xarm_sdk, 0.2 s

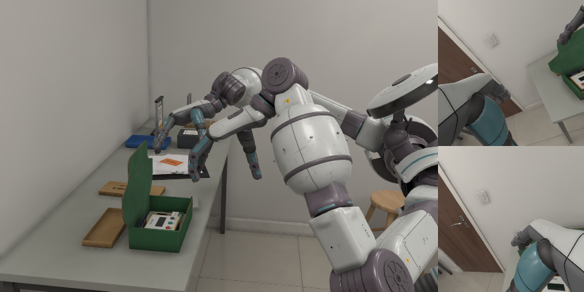R 807 147 356, 0 74 -67, 100 -6 -7, 119, tips 21 -14 152, 30 129 154, 5 130 154. L 648 381 378, 1 1 -100, -98 -18 -1, 119, tips 22 14 152, 30 -130 154, 6 -130 154. Base. Camera 555 1343 764, 11 -94 -32, -99 -13 3
right.set_servo_cartesian([806.5, 147.1, 355.6, -174.4, -47.6, 82.6])
right.set_gripper_position(850)
right.move_thumb(21.1, -13.8, 151.7)
right.move_index(30.0, 128.6, 154.0)
right.move_middle(5.4, 129.8, 154.2)
left.set_servo_cartesian([648.0, 380.7, 378.5, -179.4, 0.3, -79.6])
left.set_gripper_position(850)
left.move_thumb(21.5, 13.7, 151.9)
left.move_index(29.9, -129.7, 153.6)
left.move_middle(5.8, -130.2, 154.5)
base.move(0.0, 0.0, 0.0)

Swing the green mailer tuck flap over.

right.set_servo_cartesian([812.0, 134.5, 354.9, -176.6, -44.9, 84.6])
right.set_gripper_position(820)
right.move_thumb(21.1, -6.8, 152.7)
right.move_index(30.0, 126.6, 154.0)
right.move_middle(5.4, 127.8, 154.2)
left.set_servo_cartesian([658.2, 375.9, 373.5, -178.9, -1.1, -79.6])
left.move_thumb(21.5, 12.7, 151.9)
left.move_index(29.9, -128.7, 153.6)
left.move_middle(5.8, -128.2, 154.5)
base.move(0.1, -0.1, 0.0)
